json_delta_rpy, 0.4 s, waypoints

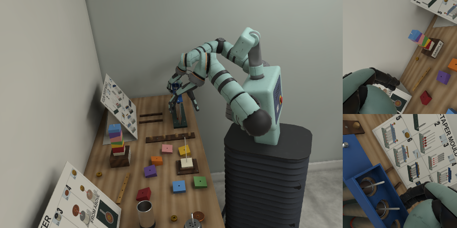R 525 -83 1059, 0 -30 -95, 86 49 -15, 43, tips 13 11 104, 19 67 105, 5 66 105. L 247 421 1222, -9 20 -98, -93 -37 1, 81, tips 13 10 103, 18 -89 104, 3 -90 105. Base. Camera -175 1335 1748, 41 -78 -47, -90 -42 -9

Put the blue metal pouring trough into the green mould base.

{"right": {"position": {"x": -0.4, "y": 0.2, "z": -9.9}, "grip": 0.35, "thumb": {"thumb_x": 1.5, "thumb_y": 31.1, "thumb_z": -8.1}, "index": {"index_x": -0.5, "index_y": -15.6, "index_z": -2.9}, "middle": {"middle_x": -0.8, "middle_y": -16.4, "middle_z": -4.5}}, "left": {"position": {"x": 0.0, "y": 0.1, "z": 0.0}}, "base": {"forward": 0.0, "left": 0.1, "turn_left": 0.0}}
